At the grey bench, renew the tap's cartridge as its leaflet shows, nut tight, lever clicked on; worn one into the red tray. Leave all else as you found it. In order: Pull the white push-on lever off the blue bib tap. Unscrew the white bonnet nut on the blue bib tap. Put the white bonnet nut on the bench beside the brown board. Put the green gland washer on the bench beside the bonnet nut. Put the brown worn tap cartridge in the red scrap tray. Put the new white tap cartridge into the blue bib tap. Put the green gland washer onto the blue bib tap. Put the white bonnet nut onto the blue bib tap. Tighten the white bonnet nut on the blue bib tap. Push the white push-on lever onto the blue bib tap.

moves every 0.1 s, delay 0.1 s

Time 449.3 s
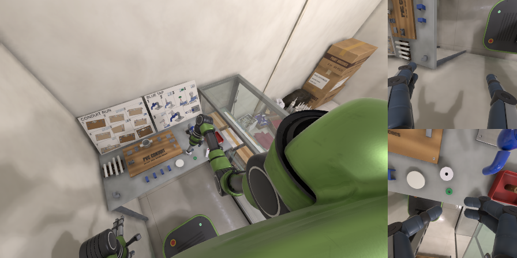C553 R503720370498600503560499580033t500476628i512526630m488526630e535653300 L427698254479590538543543421126t500575645i512426647m488426647e472641171

R500543495497494499500m500500501
R500525499
R501513499
hold
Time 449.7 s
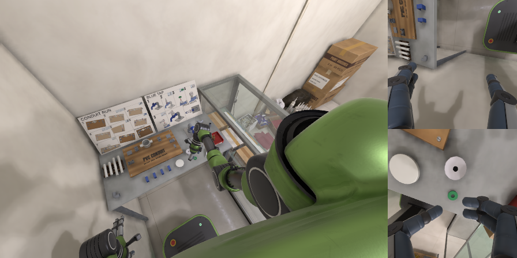C553 R503735368499600499553501585033t500474629i512525631m488525631e534652304 L427698254479590538543543421126t500575645i512426647m488426647e472641170

hold
hold
hold
hold
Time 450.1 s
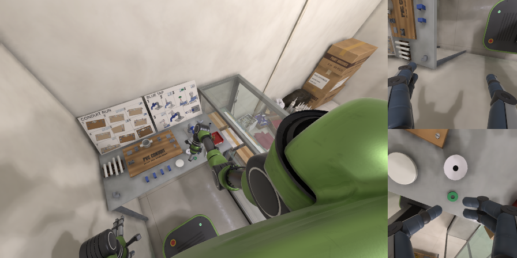C553 R503736368499600499554501584034t500474630i512525631m488525631e534652305 L427698254479590538543543421126t500575645i512426647m488426647e472641171

hold
R500508500500500499500
R500516500501500499500
R500521500
R500520499
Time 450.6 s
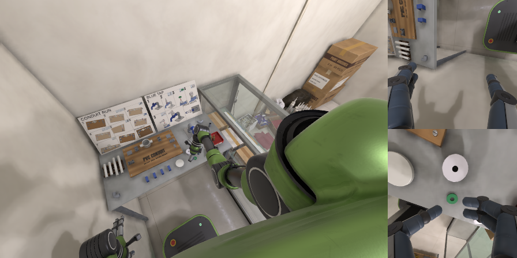C553 R503740368500600500554500584034t500474630i512525631m488525631e533651307 L427698254479590538543543421126t500575645i512426647m488426647e472641171

R500517500
R500515499
R500510499
hold
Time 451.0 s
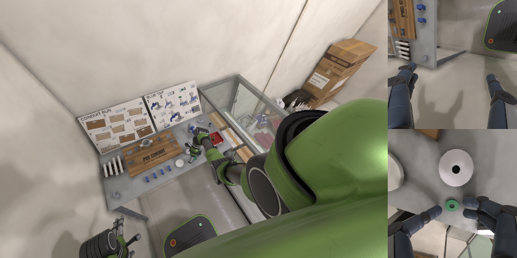C553 R503746369500600500554500584034t500474630i512525631m488525631e532649310 L427698254479590538543543421126t500575645i512426647m488426647e472641171

hold
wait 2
Rt500505500i500495500m500495500
hold
Ri500495500m500495500
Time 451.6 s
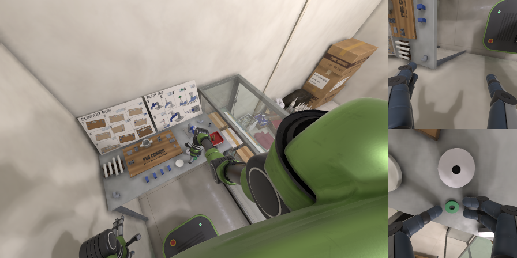C553 R503746369500600500554500584030t500476629i512523631m488523631e532649310 L427698254479590538543543421126t500575645i512426647m488426647e472641171

Rt500505500i500495500m500495500
Rt500505500i500495500m500495500
Ri500495500m500495500
Rt500505500i500495500m500495500
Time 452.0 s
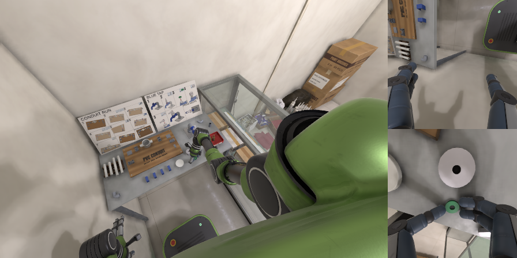C553 R503746369500600500554500584018t500482629i512517631m488517631e532649310 L427698254479590538543543421126t500575645i512426647m488426647e472641171

Rt500504501i500495500m500495500
Rt500501500i500499499m500499499
Rt500502498i500498498m500498498
Ri500497498
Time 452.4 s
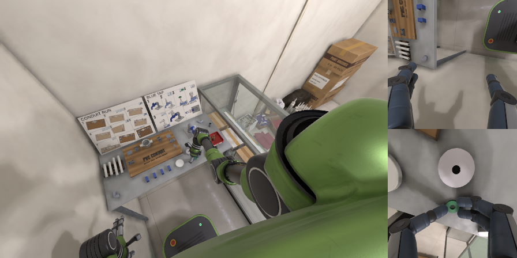C553 R503746369500600500554500584014t500484630i512516632m488515631e532649310 L427698254479590538543543421126t500575645i512426647m488426647e472641171

Rt500503498i500496498m500497498
Rm500497499
hold
hold
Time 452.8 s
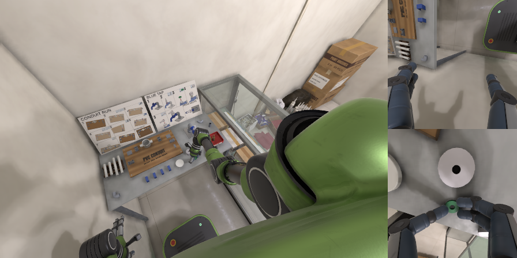C553 R503746369500600500554500584013t500485628i512515631m488515630e532649310 L427698254479590538543543421126t500575645i512426647m488426647e472641171

R501491499501500501500
R501481499504500502500
R501466499510500504500
R501454498517500506500 L500499498
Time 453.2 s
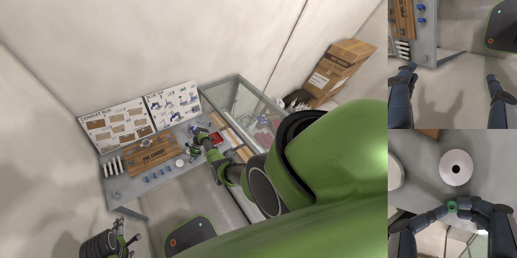C553 R503742369499600503554498584013t500484629i512515631m488514630e534652303 L427698254479590538543543421126t500575645i512426647m488426647e472641170

R501444499524496509500
R501437502529491509500
R500437508529482505500
R500442516526474498500
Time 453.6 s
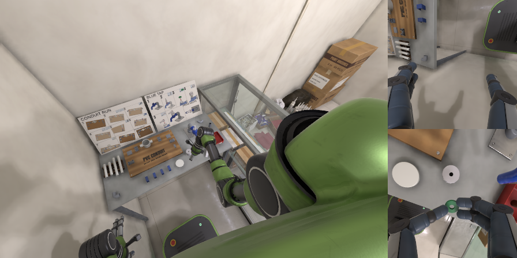C553 R503723370488595530549479584013t500484629i512515631m488514630e540658284 L427698254479590538543543421126t500575645i512426647m488426647e472641171

R499452523520467491500
R499463527515464485500
R499472528511463481500
R499479527509463480500
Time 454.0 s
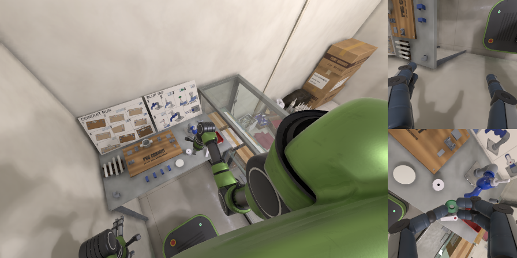C553 R503706379482587546505454588013t500484629i512515631m488514630e538657287 L427698254479590538543543421126t500575645i512426647m488426647e472641171

R500483526508464479500
R500487525508464479500
R500490525507464478500
R499492526507463479500
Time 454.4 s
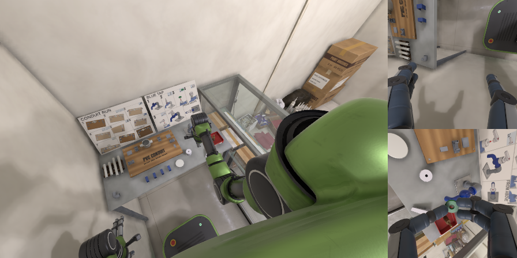C553 R503701388483586547461450578013t500484629i512515631m488514630e534655295 L427698254479590538543543421126t500575645i512426647m488426647e472641171

R499493526506463479500
R499495526504463479500
R500497526501463478500
R500498526498464478500
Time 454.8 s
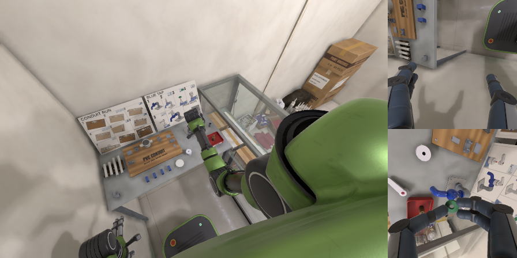C553 R502699397484588545421461547013t500484629i512515631m488514630e530652302 L427698254479590538543543421126t500575645i512426647m488426647e472641171

R500498524494464479500
R499498524489465481500
R500498522483466483500
R500499520478470485500
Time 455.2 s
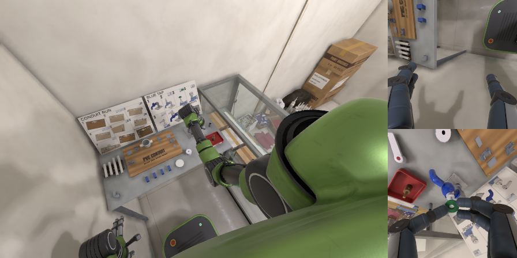C553 R502699406490595531401486510013t500484629i512515631m488514630e525646313 L427698254479590538543543421126t500575645i512426647m488426647e472641171

R500503515478477488500
R499507510481484491500
R500508505487491495500
R500505501493496498500
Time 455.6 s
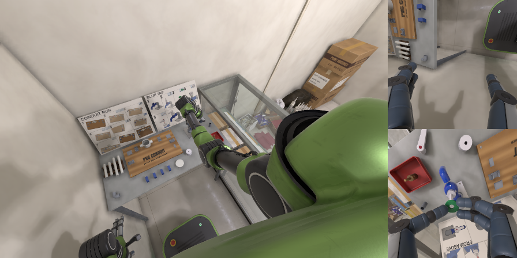C553 R502701410499600504401499484013t500484629i512515631m488514630e519636327 L427698253479590538543543421126t500575645i512426647m488426647e473641170

hold
hold
hold
hold
